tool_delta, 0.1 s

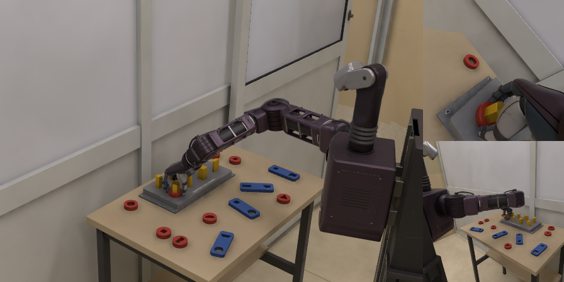R -68 1011 1674, 3 100 5, -89 0 45, 39, tips 13 11 104, 20 63 105, 6 63 105, -9 35 47, -18 35 43. Base. Camera 1051, 2 44 90, 100 -5 0

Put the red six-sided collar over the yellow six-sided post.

R500500500500500500502t500498500i500502500m500502500r500500500l500500500
